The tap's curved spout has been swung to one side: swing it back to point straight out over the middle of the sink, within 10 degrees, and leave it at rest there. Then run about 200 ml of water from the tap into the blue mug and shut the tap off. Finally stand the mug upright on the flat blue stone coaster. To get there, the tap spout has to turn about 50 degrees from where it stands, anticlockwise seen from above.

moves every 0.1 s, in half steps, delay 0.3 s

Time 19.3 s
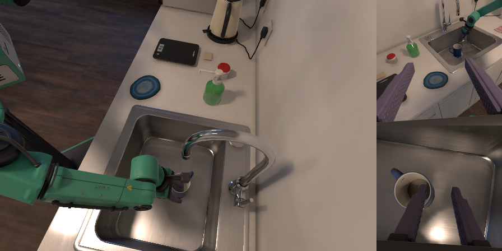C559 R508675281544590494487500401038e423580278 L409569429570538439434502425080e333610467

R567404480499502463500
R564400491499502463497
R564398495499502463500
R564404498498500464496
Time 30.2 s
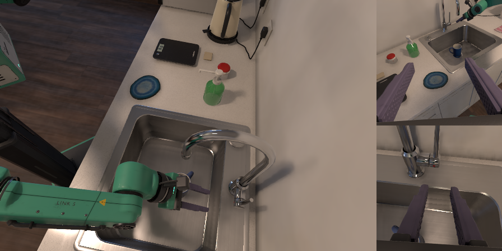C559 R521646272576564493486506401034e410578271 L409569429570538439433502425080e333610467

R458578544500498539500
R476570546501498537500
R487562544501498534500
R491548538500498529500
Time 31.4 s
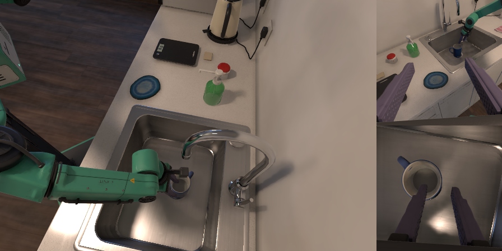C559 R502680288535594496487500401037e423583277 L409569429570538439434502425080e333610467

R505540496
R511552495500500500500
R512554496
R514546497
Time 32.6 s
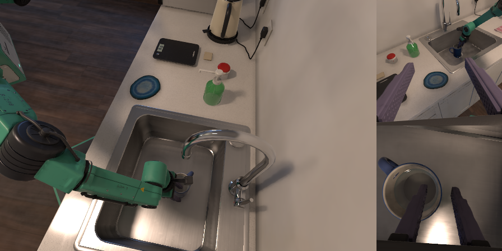C559 R506697287534594496487500401037e431592286 L409569429570538439434502425080e333610467

hold
R497498501
hold
hold
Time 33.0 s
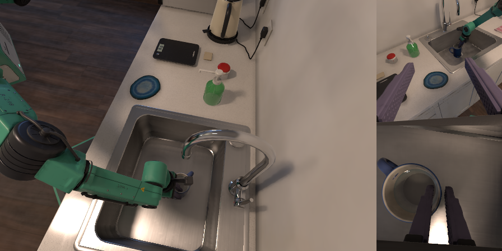C559 R506697287534594495486500401007e431592286 L409569429570538439434502425080e333610467

hold
hold
hold
R498486499
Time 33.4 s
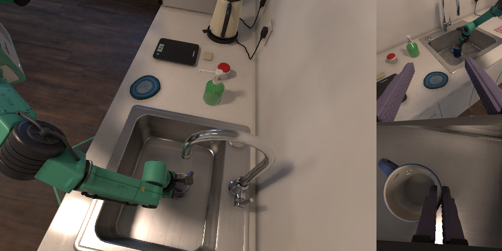C559 R506697287534594496486500401007e431592286 L409569429570538439434502425080e333610467

R498472499498498499500
R500456500
R495446504
R495452504
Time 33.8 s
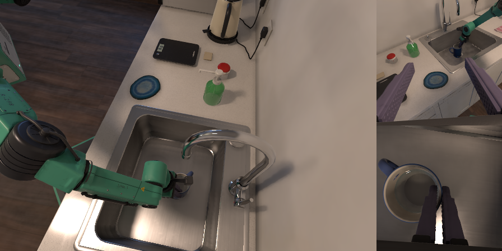C559 R506696286533594495486500401007e431592286 L409569429570538439434502425080e333610467

R496466502
R499482502
hold
hold
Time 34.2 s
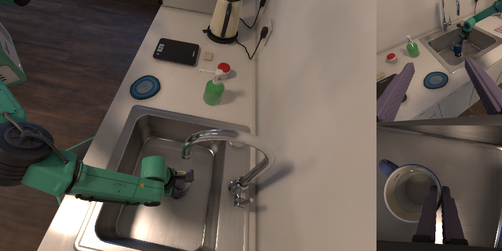C559 R506688286534594495487499401007e428587282 L409569429570538439434502425080e333610467

hold
hold
hold
R495492504
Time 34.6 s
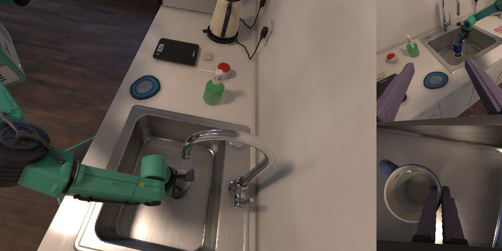C559 R506686286534594495487499401007e428587282 L409569429570538439434502425080e333610467

R494492505
R495492504
hold
hold
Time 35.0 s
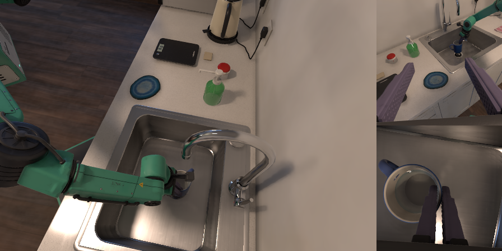C559 R506686286534594495487499401007e428587282 L409569429570538439434502425080e333610467

R494490515503498499500
R490486532
R487480554501498498500
R484474574501496498500
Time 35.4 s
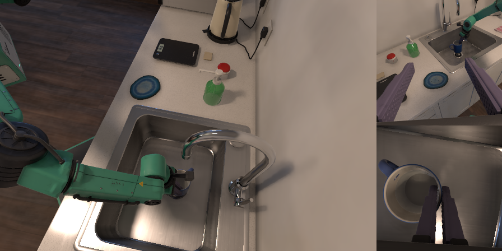C559 R506686287534594495487499401007e428587282 L409569429570538439434502425080e333610467

R480466590503494499500
R478458596503492499500
R480442590503492499500
R481424577503490499500
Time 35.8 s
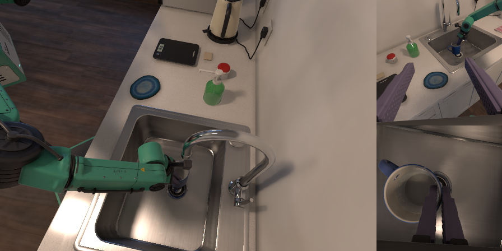C559 R504683297534594495489499401007e427585281 L409569429570538439434502425080e333610467

R486408560503488499500
R488400545502488501500
R486396541502486501500
R484400545503484499500
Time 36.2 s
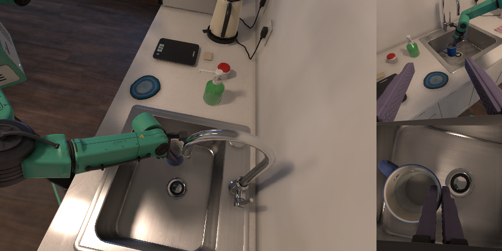C559 R501672315535594498495500400007e426583280 L409569429570538439434502425080e333610467

R476416564503482499500
R468436580503480499500
R459462593501478498500
R453480601501478498500
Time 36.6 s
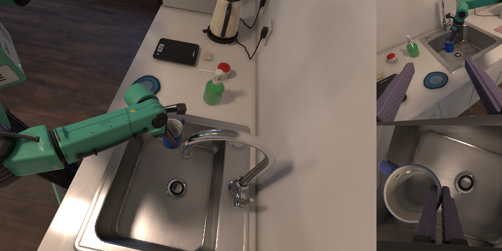C559 R498652325534594502505500400007e424580278 L409569429570538439434502425080e333610467

R452492603502478501500
R453494601502478501500e542504538
R451496600502478501500e543500544
R451496600503478499500e544500549
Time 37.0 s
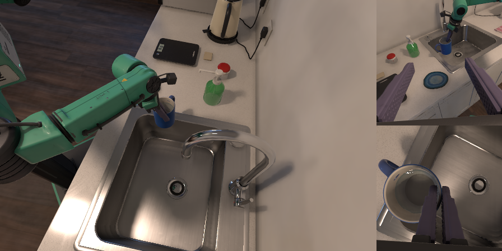C559 R491644343534594507520500402007e428581281 L409569429570538439434502425080e333610467

R450496599503478499500e542500555
R452494598503478499500e539502560
R453494594502478501500
R457496584502480501500
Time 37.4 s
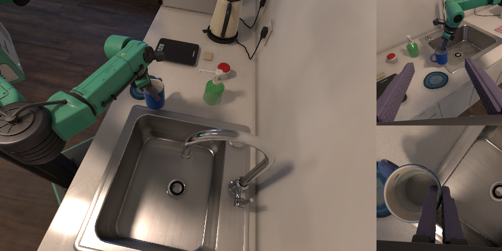C559 R482644364532594512535500406007e436581290 L409569429570538439434502425080e333610467

R467504567503486499500
R475516548503490499500
R483524525
R493526507
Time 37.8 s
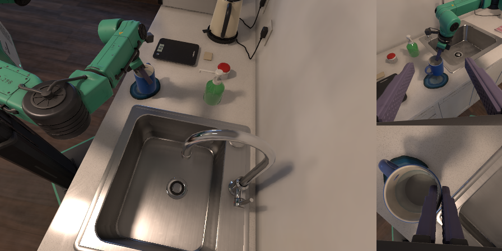C559 R473644384530594516549499413007e444582303 L409569429570538439434502425080e333610467

R498522499
R498516496
R497506498
hold
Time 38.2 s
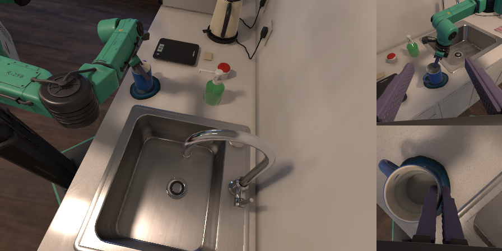C559 R470649392530594518553500415007e446584309 L409569430570538439434502425080e333610467

hold
R498500499500498500531
hold
hold
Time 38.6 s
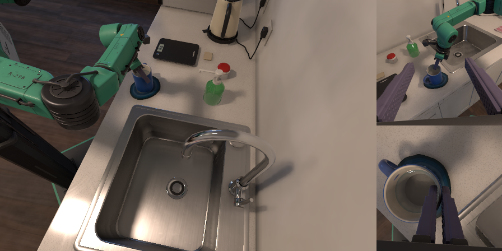C559 R470652391529594518553500415007e446585309 L409569429570538439434502425080e333610467

hold
R495492497
R492480494
R487460491
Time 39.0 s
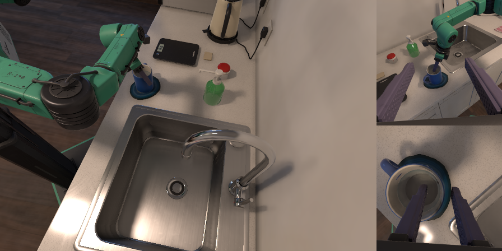C559 R470652391529594519554500416038e446585309 L409569429570538439434502425080e333610467

R480440486
R477424484
R477416484
R479420488
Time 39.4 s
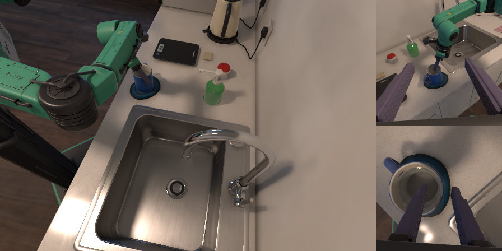C559 R468648391529594519554500416038e446584308 L409569429570538439434502425080e333610467

R482434490
R488450492
R492466494
R495480497
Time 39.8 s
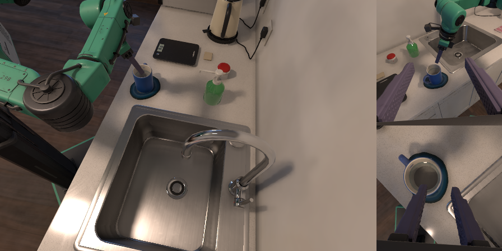C559 R464632388530594519554500416038e445579304 L409569429570538439433502425080e333610467

hold
hold
hold
hold
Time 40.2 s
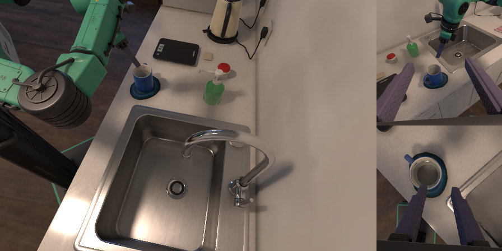C559 R462624387529594519554500416038e445577304 L409569429570538439434502425080e333610467

hold
R501500496
hold
hold
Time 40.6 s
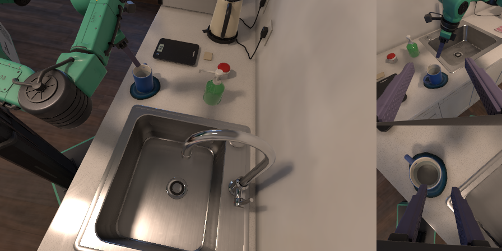C559 R462624387529594519554500416038e445577304 L409569429570538439434502425080e333610467

hold
hold
hold
hold
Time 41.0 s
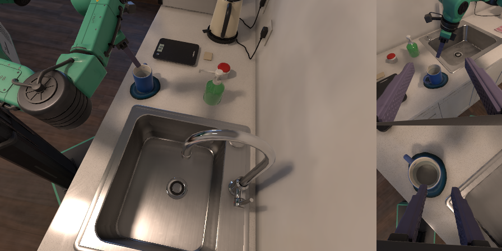C559 R463624386529594519554500416038e445577304 L409569429570538439434502425080e333610467

hold
hold
hold
hold
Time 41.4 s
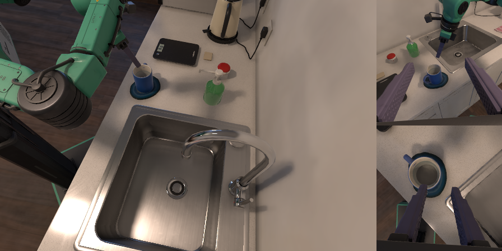C559 R463624386529594519554500416038e445577304 L409569429570538439434502425080e333610467

hold
hold
hold
hold
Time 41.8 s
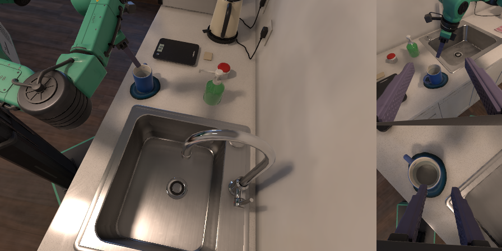C559 R463624386529594519554500416038e445577304 L409569429570538439434502425080e333610467

hold
hold
hold
hold
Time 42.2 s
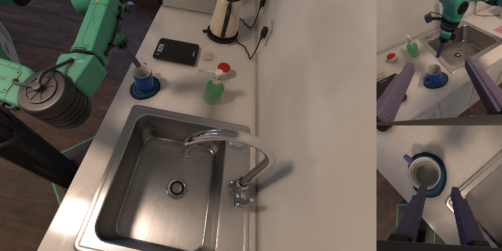C559 R463624386529594519554500416038e445577304 L409569429570538439434502425080e333610467

done
